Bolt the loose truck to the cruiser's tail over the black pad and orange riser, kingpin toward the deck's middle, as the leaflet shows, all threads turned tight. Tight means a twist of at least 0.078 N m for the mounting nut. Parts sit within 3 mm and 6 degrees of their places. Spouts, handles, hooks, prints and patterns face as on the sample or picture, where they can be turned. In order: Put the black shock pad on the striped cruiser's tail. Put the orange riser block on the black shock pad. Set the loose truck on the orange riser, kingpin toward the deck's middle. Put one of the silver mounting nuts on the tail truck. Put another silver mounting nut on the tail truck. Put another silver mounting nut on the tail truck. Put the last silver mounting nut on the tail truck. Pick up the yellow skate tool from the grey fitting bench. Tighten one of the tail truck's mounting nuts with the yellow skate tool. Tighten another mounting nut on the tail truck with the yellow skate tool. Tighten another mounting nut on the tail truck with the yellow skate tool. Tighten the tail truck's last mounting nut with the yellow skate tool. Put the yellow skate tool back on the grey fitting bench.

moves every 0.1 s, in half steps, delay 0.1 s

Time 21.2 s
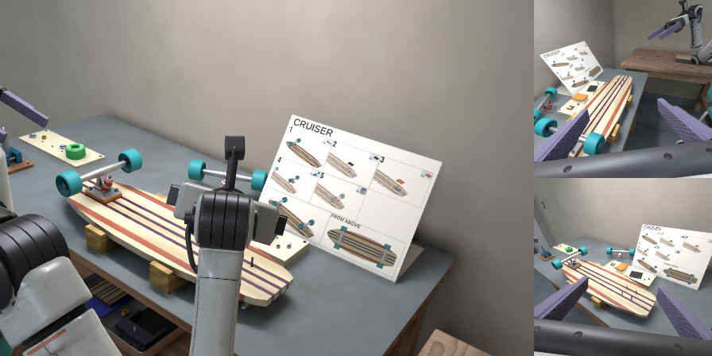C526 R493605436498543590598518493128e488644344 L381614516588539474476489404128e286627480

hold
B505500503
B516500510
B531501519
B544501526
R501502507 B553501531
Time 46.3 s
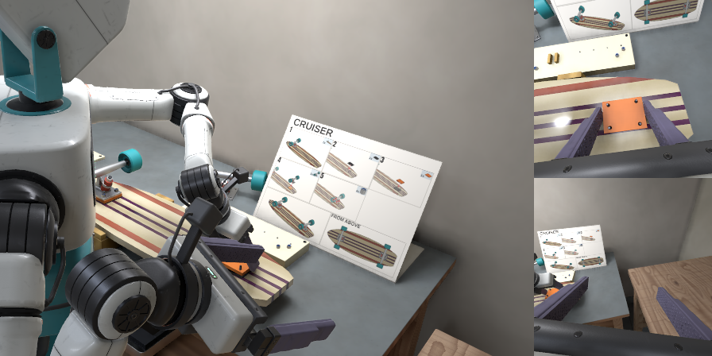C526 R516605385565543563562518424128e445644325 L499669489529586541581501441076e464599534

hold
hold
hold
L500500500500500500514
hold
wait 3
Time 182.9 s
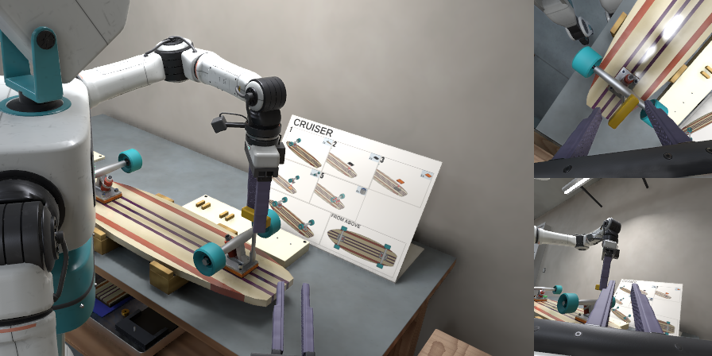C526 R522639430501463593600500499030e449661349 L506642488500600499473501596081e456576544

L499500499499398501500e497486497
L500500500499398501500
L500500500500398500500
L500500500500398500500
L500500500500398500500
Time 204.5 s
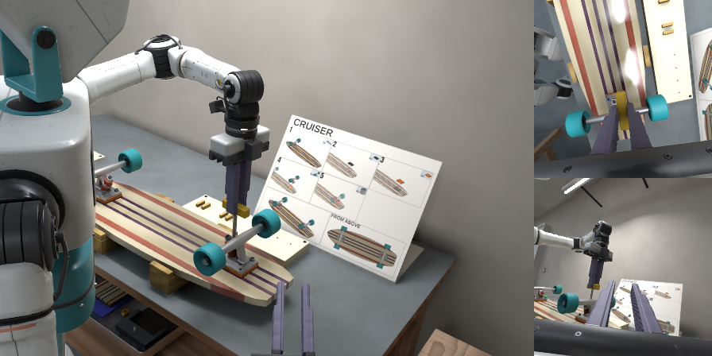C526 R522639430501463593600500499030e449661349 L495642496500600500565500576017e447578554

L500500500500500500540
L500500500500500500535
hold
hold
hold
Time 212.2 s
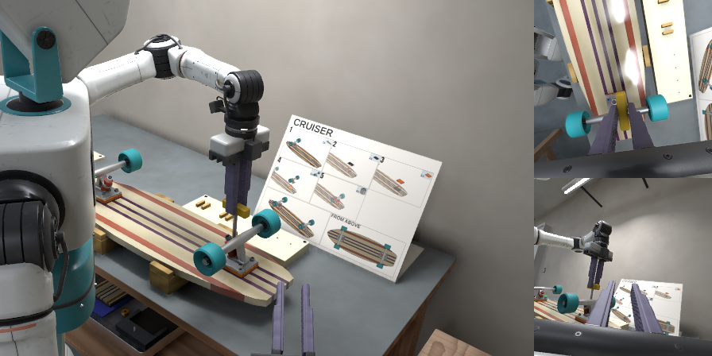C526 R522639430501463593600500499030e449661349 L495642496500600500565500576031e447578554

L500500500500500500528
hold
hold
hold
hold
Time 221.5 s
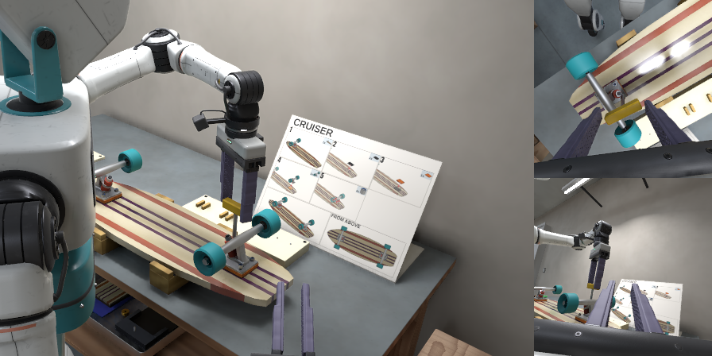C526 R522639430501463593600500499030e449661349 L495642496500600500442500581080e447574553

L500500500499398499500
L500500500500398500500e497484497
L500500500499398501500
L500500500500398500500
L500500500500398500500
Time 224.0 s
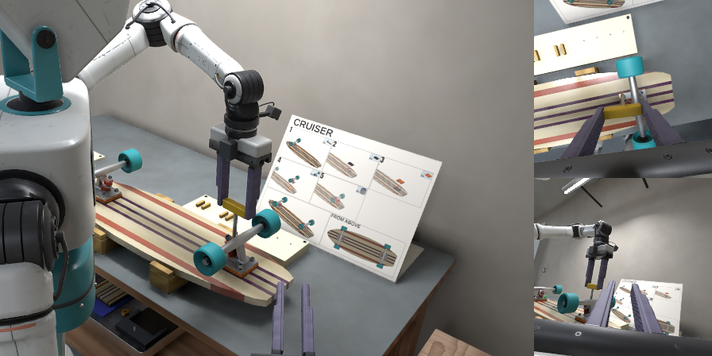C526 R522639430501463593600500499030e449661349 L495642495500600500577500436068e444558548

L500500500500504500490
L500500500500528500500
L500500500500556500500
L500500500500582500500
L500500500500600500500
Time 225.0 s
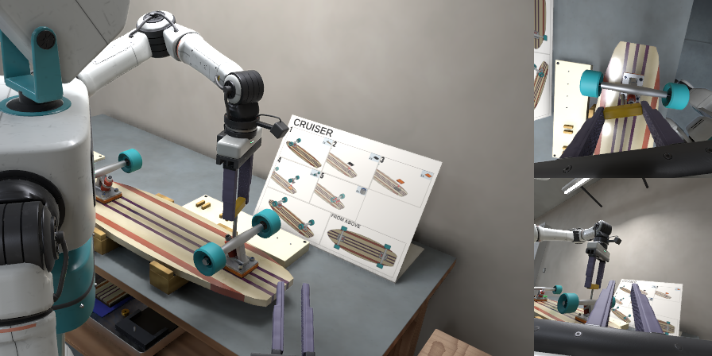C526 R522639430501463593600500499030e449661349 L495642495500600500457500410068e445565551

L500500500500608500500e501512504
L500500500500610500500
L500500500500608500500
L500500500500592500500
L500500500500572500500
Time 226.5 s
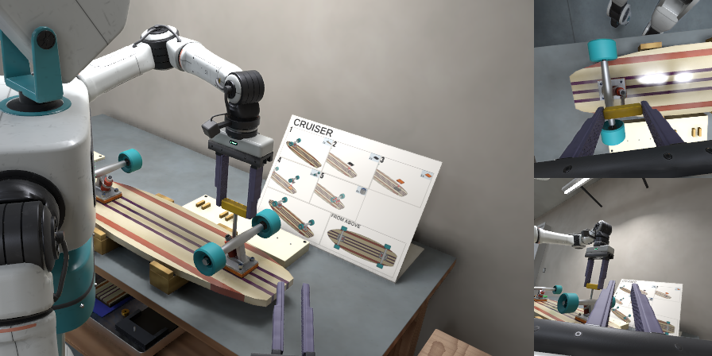C526 R522639430501463593600500499030e449661349 L495642496500600500422500562068e447573553

L500500500500574500500
L499500499499560499500
L499500499499536499500
hold
hold
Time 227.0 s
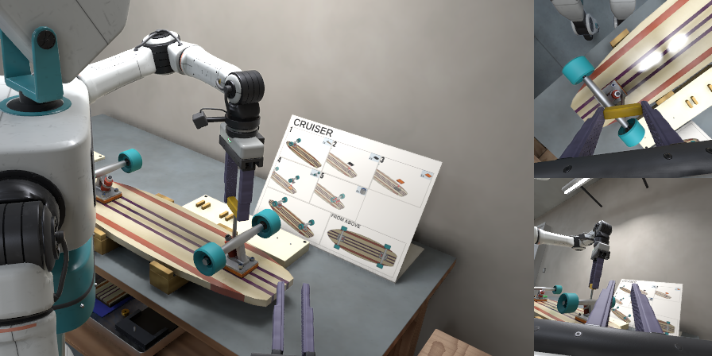C526 R522639430501463593600500499030e449661349 L495642496500600500461500592068e447576553

L499500499499494499500
L500498500499488499500e497492500
L500488500500490500500
L501474499500494500500
L502458496500488500500
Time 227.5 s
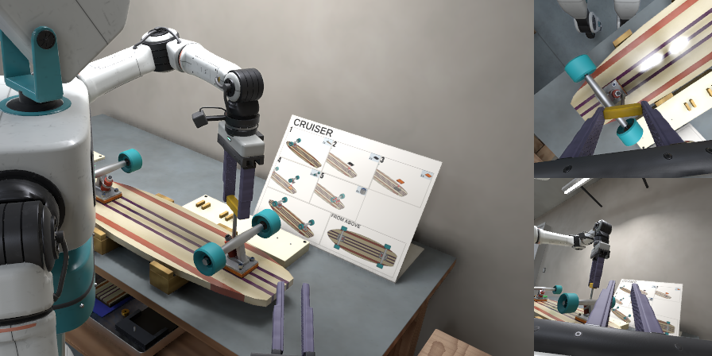C526 R522639430501463593600500499030e449661349 L495640496500600500455500590068e447574553

L502444493500478500500
L505430488500470500500
L504424483500466500500
L507436475500466500500
L509456465500468500500e513466467
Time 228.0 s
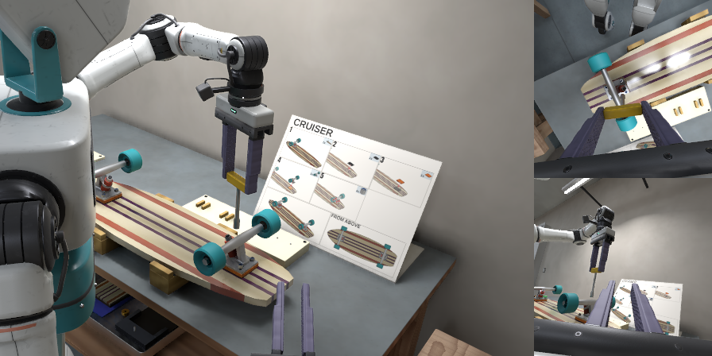C526 R522639430501463593600500499030e449661349 L496623492500600500435500576068e447567550

L514482458500470500500e518472463
L515504457500474500500e522488467
L511532461500472500500
L509556471499466499500
L507564478499468499500
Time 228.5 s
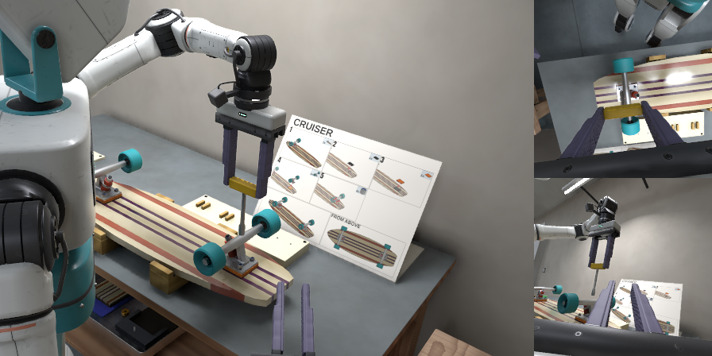C526 R522639430501463593600500499030e449661349 L499624482500600501416499555068e452562541

L505560485499474499500
L502548493500484500500
L499532499500490500500
L499514501500476500500
L500502503500456500500
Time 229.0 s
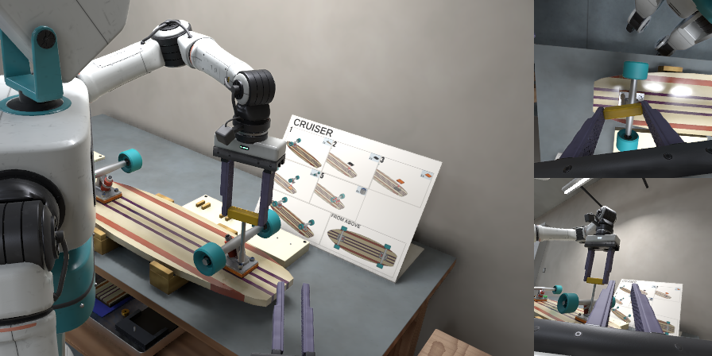C526 R522639430501463593600500499030e449661349 L500637479500600500407500537068e456567540

L500498500500436500500e493484498
L500500500499422499500
L500500500499416499500
L500498500500416500500
L500498500500428500500e496482493
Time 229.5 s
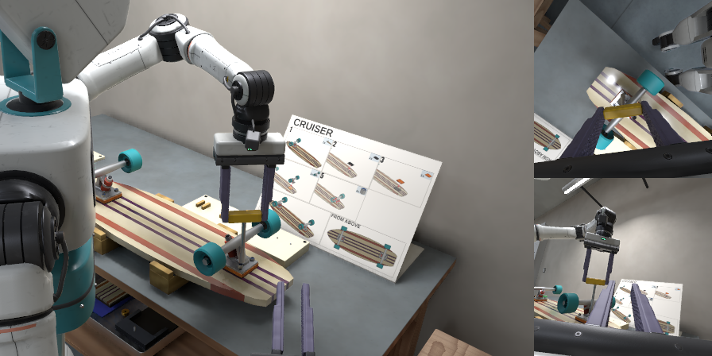C526 R522639430501463593600500499030e449661349 L500637480500600500404500471068e454564539

L500500500500444500500
L500500500500468500500
hold
hold
L499502499
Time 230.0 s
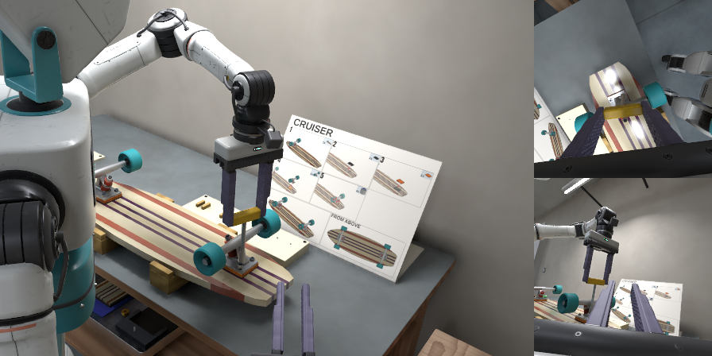C526 R522639430501463593600500499030e449661349 L500637479500600500420500440068e454561538

L497504500
L499506501
L500506500
hold
hold
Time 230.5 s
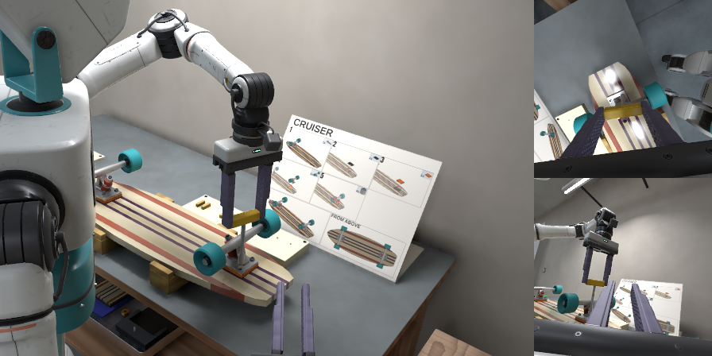C526 R522639430501463593600500499030e449661349 L500639479500600500420500440068e454562538

L500500500
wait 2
L500504500
L499508501
L499508501
L500506500
L500504500
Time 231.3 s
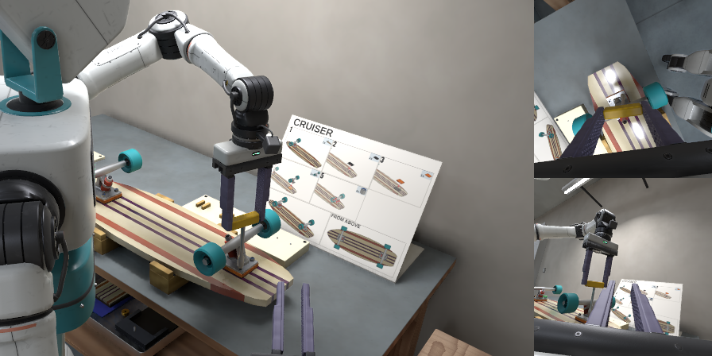C526 R522639430501463593600500499030e449661349 L500640479500600500420500441068e454562539

hold
hold
L500502500
L501504501
L501506501
L501506501500504500500
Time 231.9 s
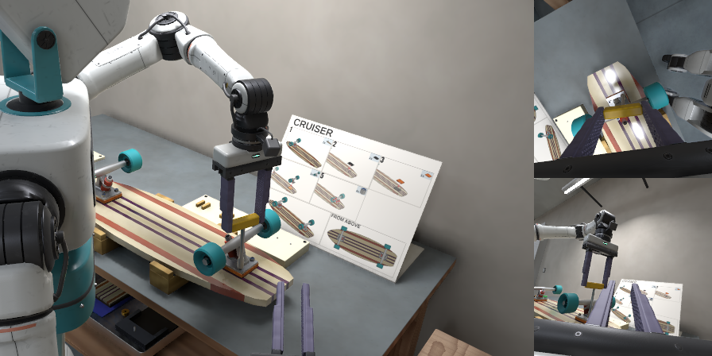C526 R522639430501463593600500499030e449661349 L500641479500600500420500441068e455563539

L500504500500528500500
L500500500500556500500
L500500500500582500500e503510503
L501500501500598500500
L500500500500606500500
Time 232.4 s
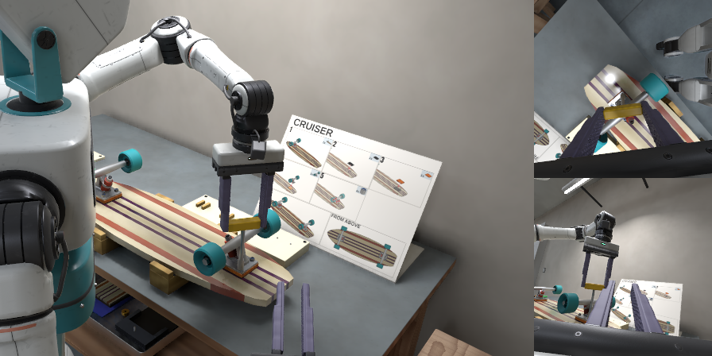C526 R522639430501463593600500499030e449661349 L500642480500600500403500475068e455565539

L500500500500608500500
L500500500500608500500
L500500500500606500500e503514503
L500500500500608500500
L500500500500608500500
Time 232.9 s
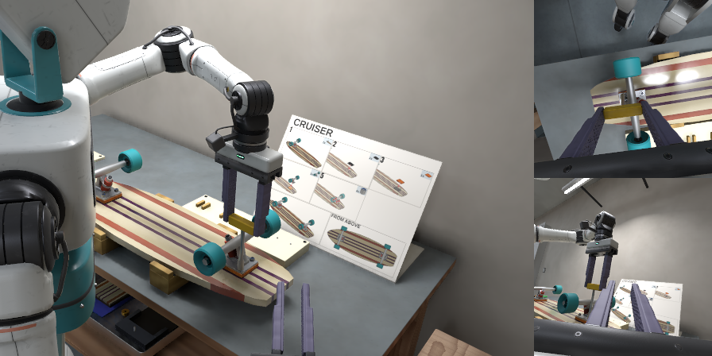C526 R522639430501463593600500499030e449661349 L500642480500600500427500568068e456570541

L500500500500608500500
L500500500500608500500e503512503
L500500500500608500500
L500498500500604500500
L500500500500590500500
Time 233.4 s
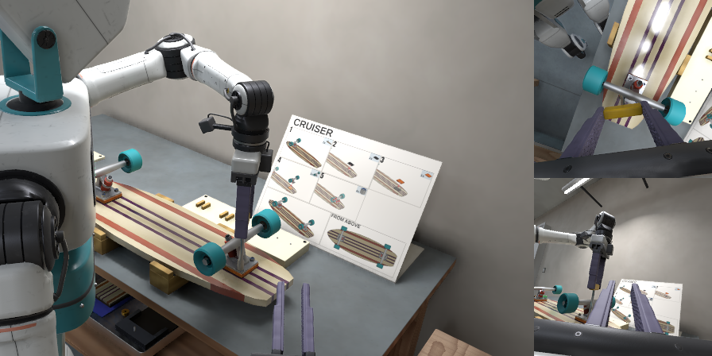C526 R522639430501463593600500499030e449661349 L500642480500600500520500598068e457575542

L499500499500572500500
L499500499500542500500
hold
hold
L500500500499500501500
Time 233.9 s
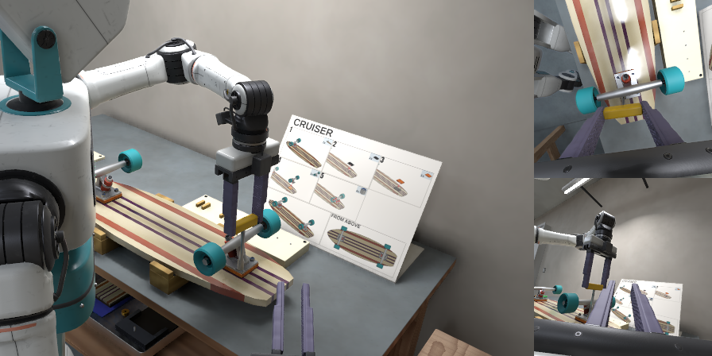C526 R522639430501463593600500499030e449661349 L500642480501600500567500574068e458577542

hold
hold
L499500499500500500513
hold
hold
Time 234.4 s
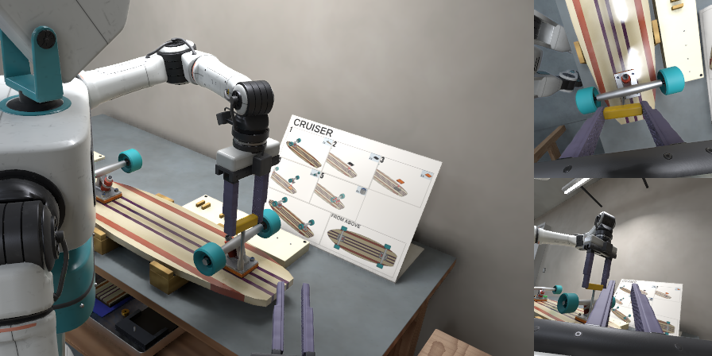C526 R522639430501463593600500499030e449661349 L500642480500600500567500574068e458577542

hold
L500500500500496500500
L500500500500474500500e499490499
L500500500500448500500
L500500500500422500500
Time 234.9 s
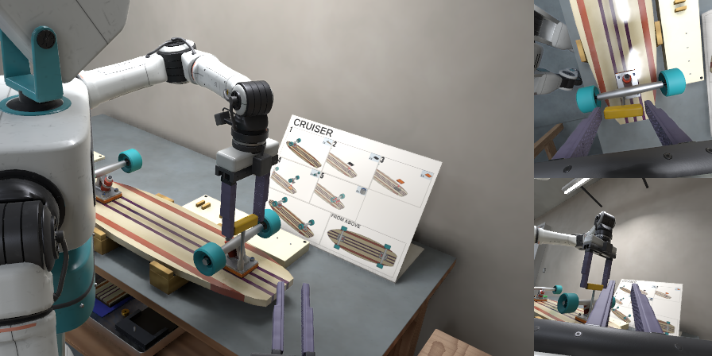C526 R522639430501463593600500499030e449661349 L500642480500600500561500579081e457576542

L500500500499406501500
L500500500499400501500e497484497
L501500501500398500500
L500498500500398500500
L500500500500400500500
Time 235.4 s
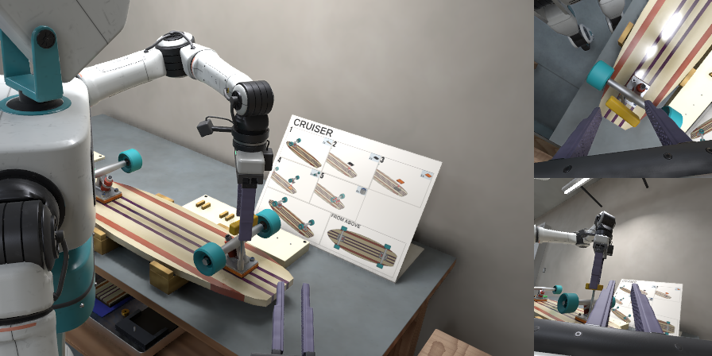C526 R522639430501463593600500499030e449661349 L500642480500600500480500598081e457573541

L500500500500400500500e496482496
L500500500499398501500
L500498500499398501500
L500500500500398500500
L500500500500400500500e496478493
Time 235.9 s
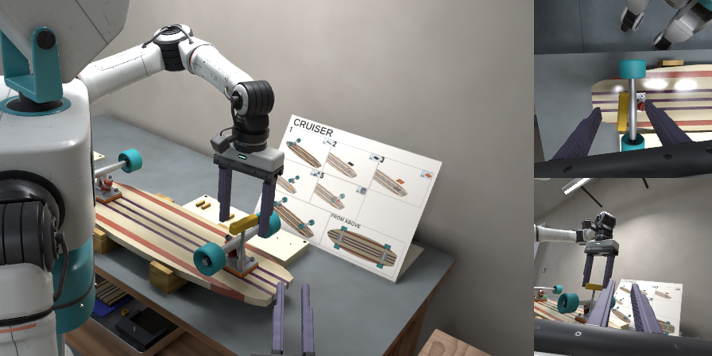C526 R522639430501463593600500499030e449661349 L500642480500600500409500541081e456569541

L500500500500400500500
L500500500500398500500
L500500500500398500500
L500500500500400500500
L500500500500400500500e493476493
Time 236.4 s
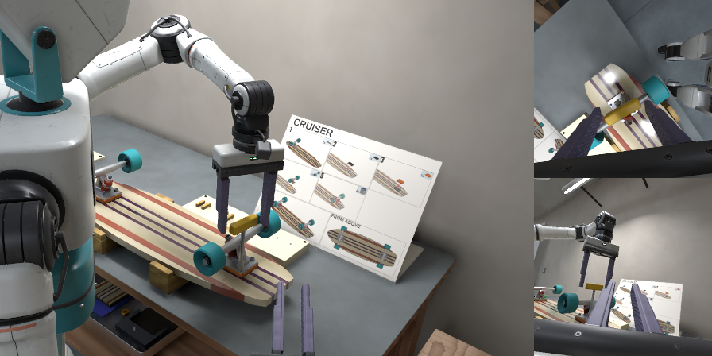C526 R522639430501463593600500499030e449661349 L500642480500600500414500449081e455564539

L500500500500398500500
L500500500500398500500
L500500500500398500500
L500500500500402500460
L500498500500416500460e492476488
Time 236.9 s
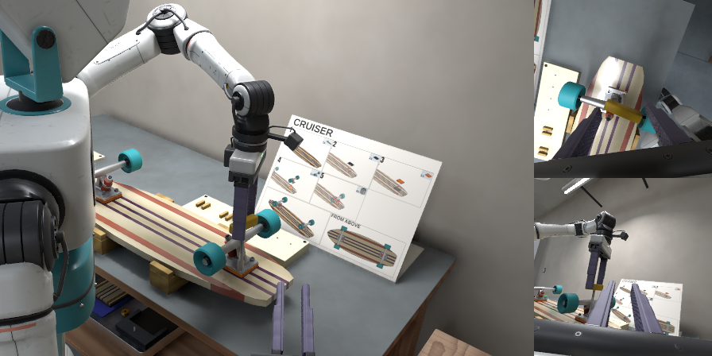C526 R522639430501463593600500499030e449661349 L500642480500600500492500400081e454558537

L500500500500434500460
L500500500500462500460
L500500500500492500460
L500500500500526500469
L500500500500554500500
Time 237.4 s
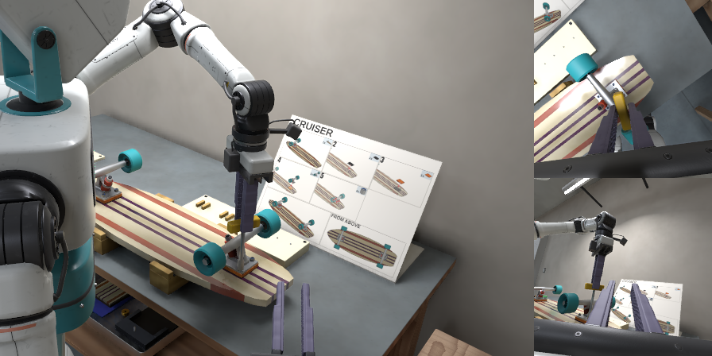C526 R522639430501463593600500499030e449661349 L500642480500600500539500408017e452555535

L500500500500578500500
L500500500500594500500
L500500500500602500500
L500500500499604499500e504518510
L500500500499602499500
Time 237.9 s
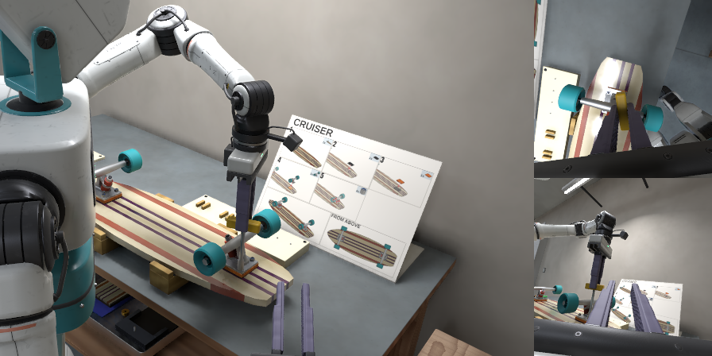C526 R522639430501463593600500499030e449661349 L500642480500600500467500405017e454560537

L500500500500602500500
L501500499500602500500
L500500500500602500500
L500500500500604500500e502516506
L500500500500604500500
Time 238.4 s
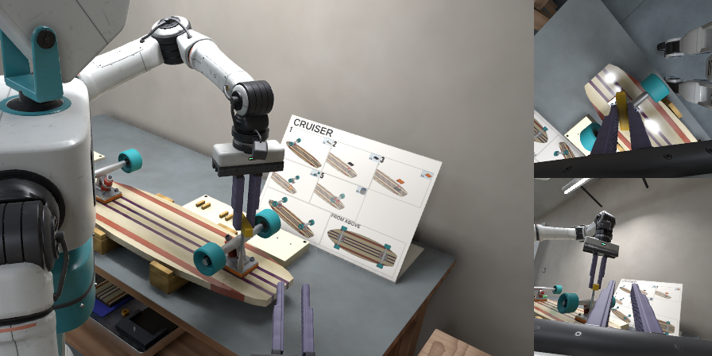C526 R522639430501463593600500499030e449661349 L500642480500600500404500473017e455566540

L500500500500602500500
L500500500499602501500
L500500500499604501500
L499500499500604500500e503512503
L499500499500602500500
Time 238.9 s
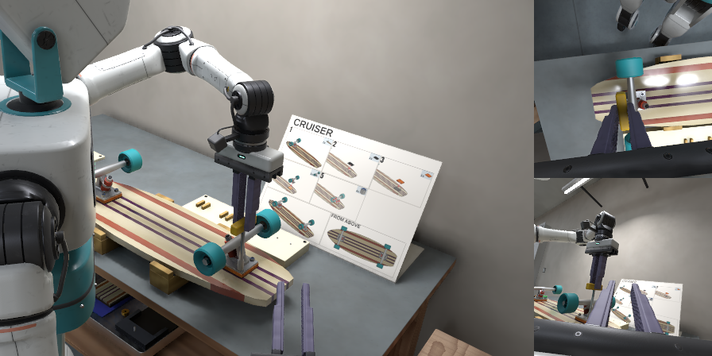C526 R522639430501463593600500499030e449661349 L500642480500600500423500564017e456571541

L499500499500602500500
L500500500500602500500
L500500500500604500500e503510500
L500500500501604501500
L500500500501600501500
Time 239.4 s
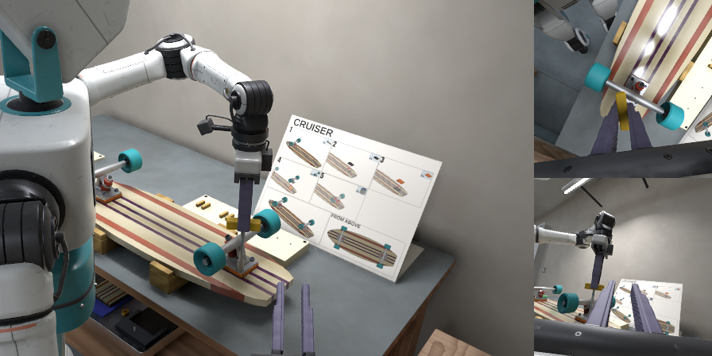C526 R522639430501463593600500499030e449661349 L500642480501600500509500600017e457574542

L500500500500586500500
L499500501500568500500
L499500501500540500500
hold
L500500500
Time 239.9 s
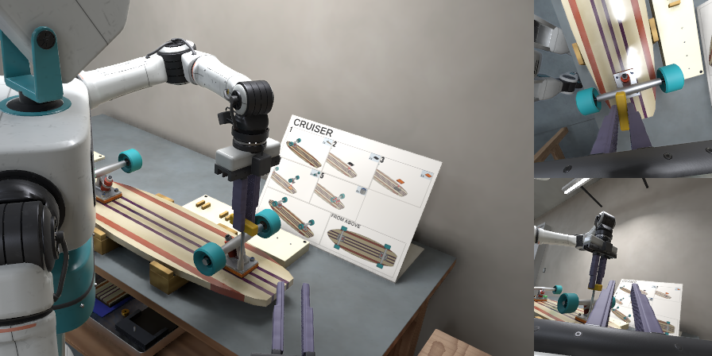C526 R522639430501463593600500499030e449661349 L500642480500600499571500570017e457578542

hold
L500500500501500501540
L500500500500500500540
L499500501500500500540
L500500500500500500540
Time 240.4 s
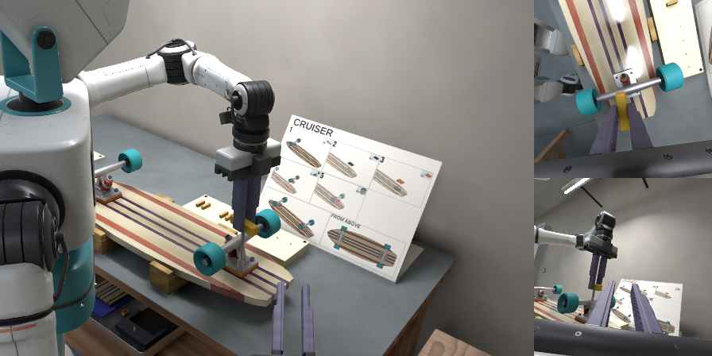C526 R522639430501463593600500499030e449661349 L500642480500600499572500570029e458578542

L500500500500500500530
hold
hold
hold
hold
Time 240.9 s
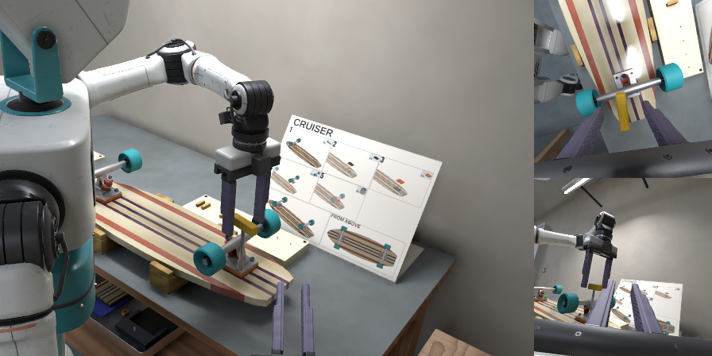C526 R522639430501463593600500499030e449661349 L500642480500600499572500570081e457578542

hold
L500500500500494500500
L500500500500470500500
L500500500500444500500e499486496
L500500500500418500500
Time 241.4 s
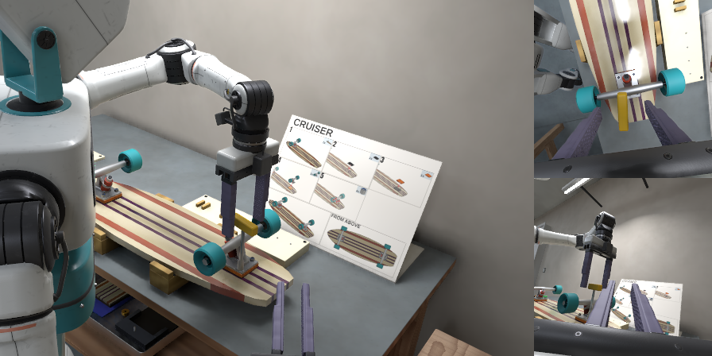C526 R522639430501463593600500499030e449661349 L500642480500600499560500580081e457577542

L499500499500402500500
L499500499500394500500
L500500500499392501500
L500500500499392501500e497482497
L501500501500392500500
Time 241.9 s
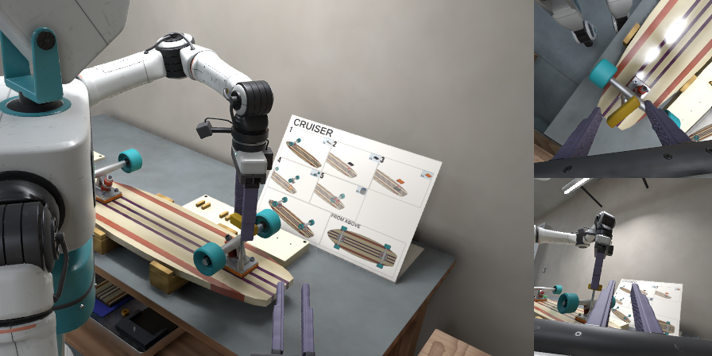C526 R522639430501463593600500499030e449661349 L500642480500600500471501596081e457574542

L500500500500392500500
L500500500499392501500
L500498500500392500500e496478493
L500500500500392500500
L500500500500392500500
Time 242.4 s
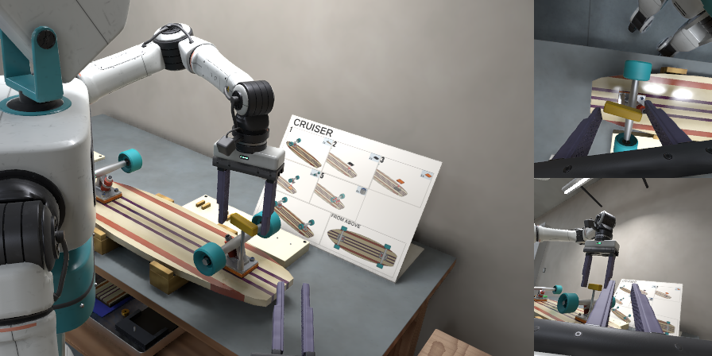C526 R522639430501463593600500499030e449661349 L500642480500600500403500526081e456569540

L500500500500392500500
L500500500500392500500e493478495
L500500500500392500500
L500500500500392500500
L500500500499392499500e493476493
